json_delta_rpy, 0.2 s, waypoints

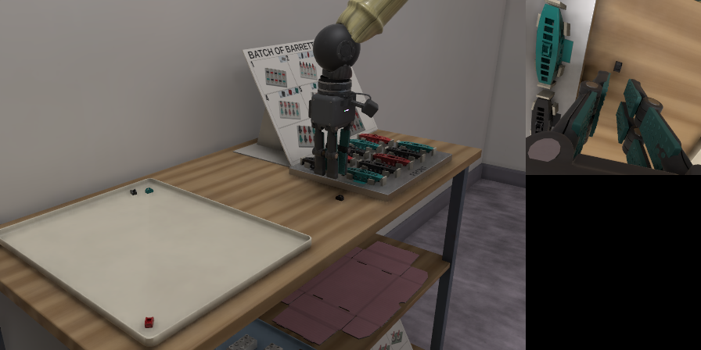R 589 -326 68, 0 0 -100, 10 99 0, 21. Base. Camera 157 535 411, 53 -77 -35, -82 -57 -1

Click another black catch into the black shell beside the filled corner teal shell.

{"arm": {"position": {"x": -7.6, "y": 0.3, "z": -15.3}, "rotation": {"roll": 0.0, "pitch": 0.0, "yaw": 1.0}}}
